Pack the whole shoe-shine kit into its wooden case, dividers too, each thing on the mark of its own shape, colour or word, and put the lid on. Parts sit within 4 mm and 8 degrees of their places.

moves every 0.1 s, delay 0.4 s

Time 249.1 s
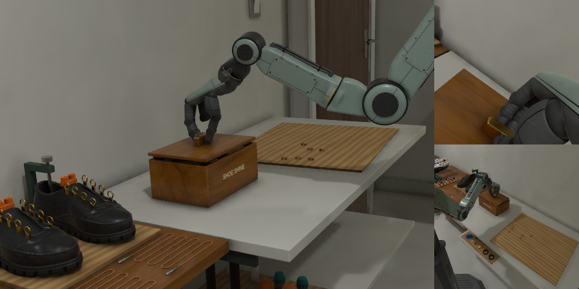C514 R491585614495600501415495553010t520541648i531570650m508570650r487551567e599563583

hold
hold
hold
R500499502500501499500
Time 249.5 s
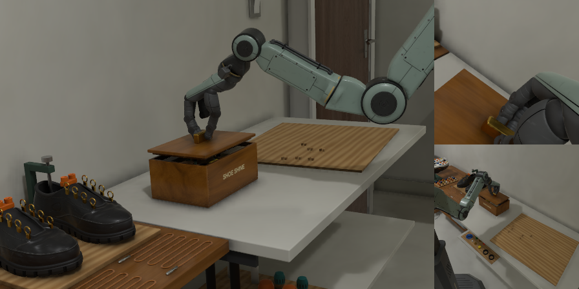C514 R491583614495600502415495553010t520541648i531570650m508570650r487551567e598562583

R501499503499501499500
R501501502498501499500
R501503500t504528489i497484493
R500504500
R500504500
R500502501
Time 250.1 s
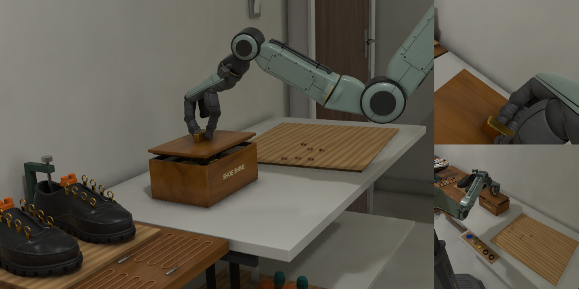C514 R491583615496600501416496553010t520541648i531570650m508570650r487551567e598562583

R500501503
R500502502
R500502500501500501500
R501503498503500501500
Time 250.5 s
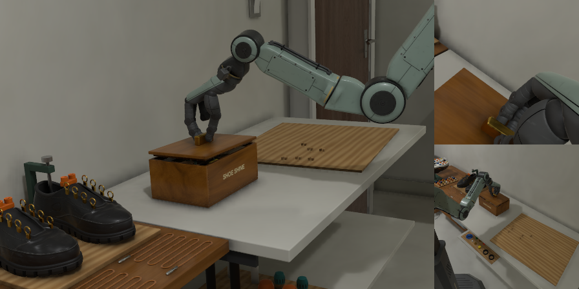C514 R491585615497600500416497554010t520541648i531570650m508570650r487551567e598562583

R501504497503500501500
hold
hold
hold
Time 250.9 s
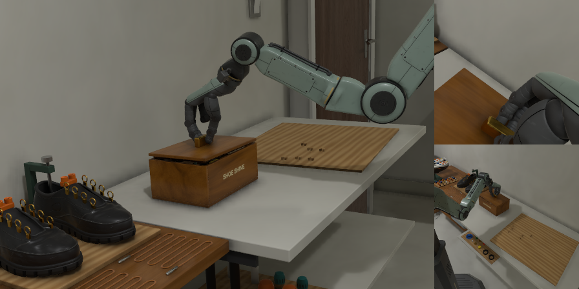C514 R491586616496600500416497554010t520541648i531570650m508570650r487551567e598562583

hold
hold
R500499501
hold
hold
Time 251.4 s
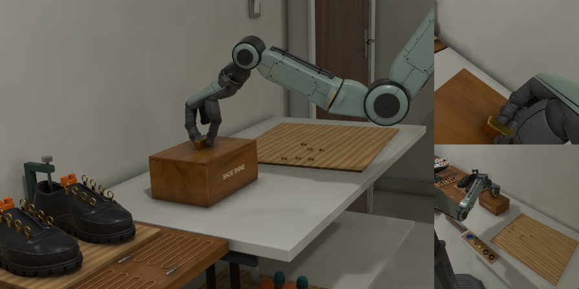C514 R491588615495600503416495554010t520541648i531570650m508570650r487551567e600563582

hold
R500500499t502514495i498492497m500493497
Rt500499500i500499500m500499500
Ri500501500m500501500
hold
R501500500t500501500i500501500m500501500
Rt500500499i500501500m500501500
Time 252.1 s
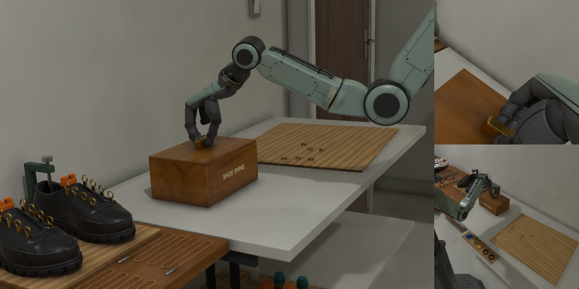C514 R491588615495600503416495554011t520540648i531570650m508570650r487551567e599563582

Rt500496500i500505500m500505500r500500501
Rt500491500i500510500m500510500r500498506
Rt500489501i499512500m500511500
Rt500493500i499508500r500499506
Rt500497500r500499506
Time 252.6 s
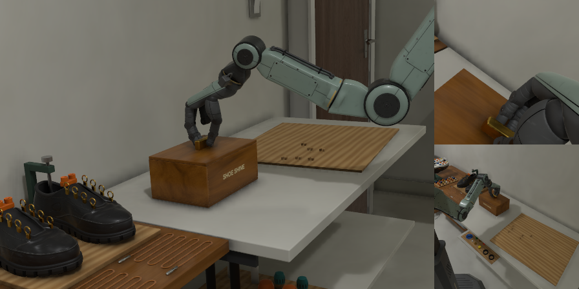C514 R491588615495600503416495554015t520538648i532572650m508573650r487551567e600563582

Rr500499506
hold
hold
R500497500r500500501
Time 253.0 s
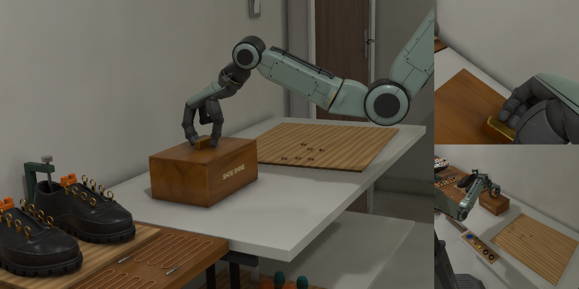C514 R491588615495600503416495554037t519528649i531584650m508584650r487550574e600563582

R500493500
R502486500
R507478499
R518470496
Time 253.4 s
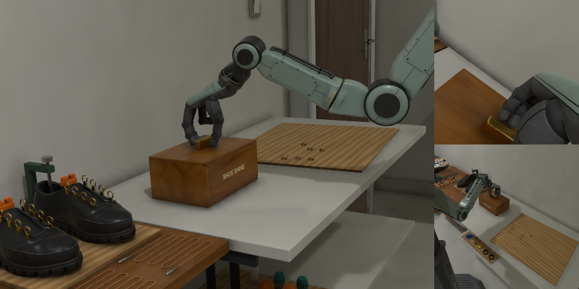C514 R491588615495600503416495554037t519528648i531584650m508584650r487548579e600563582

R532465493
R540466491500500500500
R543472491
R536481493
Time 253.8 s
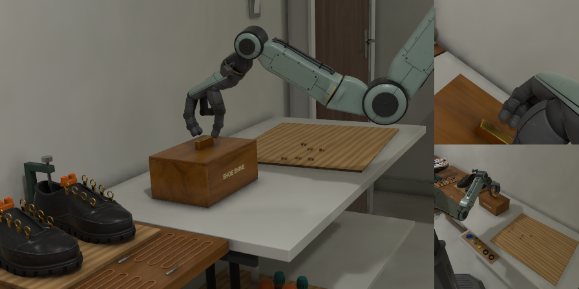C514 R493580615495600503416494554037t519528648i531584650m508584650r487548580e599563583

R524492496
R513499498
R505501499
hold
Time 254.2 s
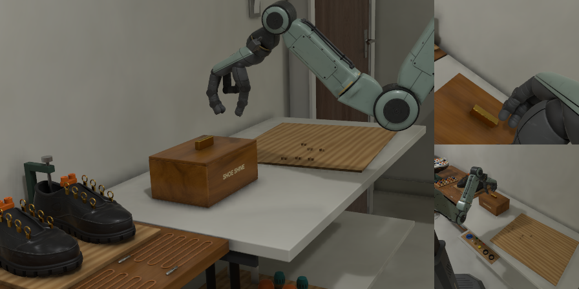C514 R510566611494600503416493554037t519528648i531584650m508584650r487548580e605566581

hold
hold
hold
hold
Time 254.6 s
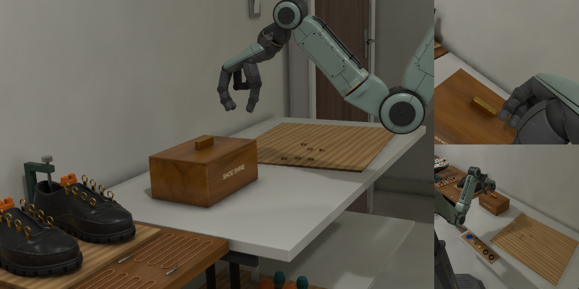C514 R515565610495600503416494554037t519528648i531584650m508584650r487548580e608568581

hold
hold
hold
hold
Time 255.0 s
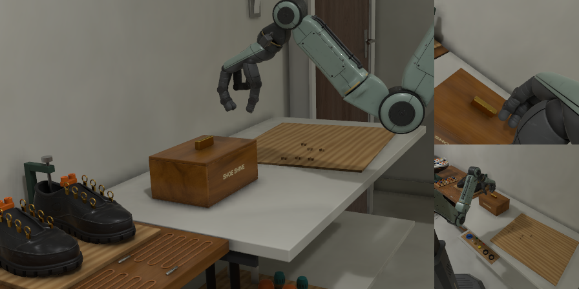C514 R515565610495600503416494554037t519528648i531584650m508584650r487548580e608568581

hold
hold
hold
hold
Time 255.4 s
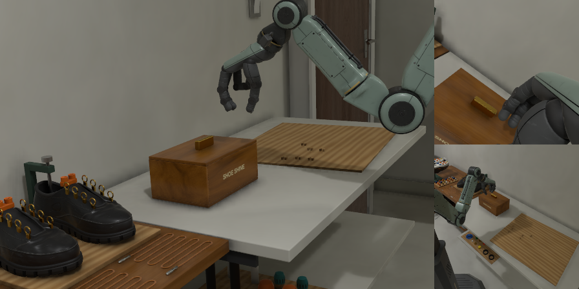C514 R515565610495600503416494554037t519528648i531584650m508584650r487548580e608568581

done
